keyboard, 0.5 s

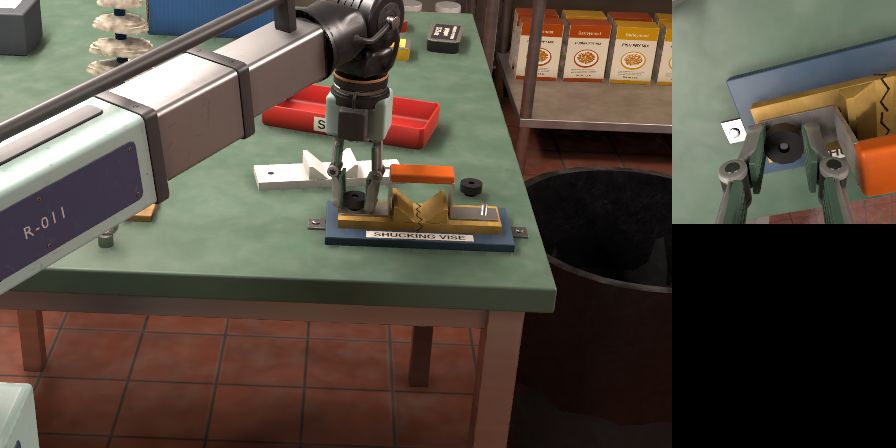R 47 607 1236, 0 100 0, 98 0 -22, 27. Base. Camera 653, 2 46 89, 100 -4 0

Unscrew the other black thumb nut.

> q64 x27
